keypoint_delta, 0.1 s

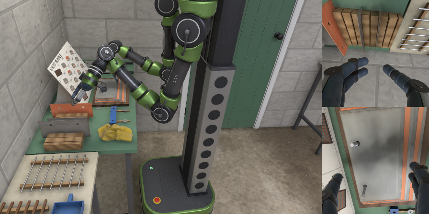R -313 704 1313, 0 100 -2, 99 0 11, 126, tips 0 -75 145, 12 74 146, -12 74 147. L -349 564 871, -61 79 -7, 11 -1 -99, 28, tips 0 23 145, 12 -22 146, -12 -21 147. Base. Camera 1583, 3 56 83, 100 -5 0

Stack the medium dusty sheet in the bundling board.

R492466526505500501496499498t500500500i500500500m500500500 L500500500501500495500500504t500501500i500500500m500500499 B500500500
